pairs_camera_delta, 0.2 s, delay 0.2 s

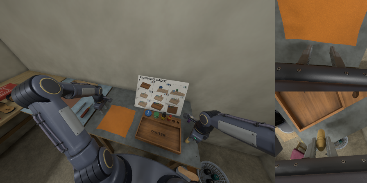R 325 282 558, 0 73 69, 67 -51 54, 22. L -280 155 765, 0 73 69, -28 66 -70, 43. Base. Camera 723, 0 -72 -69

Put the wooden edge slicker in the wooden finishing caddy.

R: position x=-18 y=-70 z=+67 rotation rx=+0.1 ry=+0.0 rz=+0.0 grip=-6 | L: position x=+0 y=+0 z=+0 | base forward=+0 left=+0 turn_left=+0.0
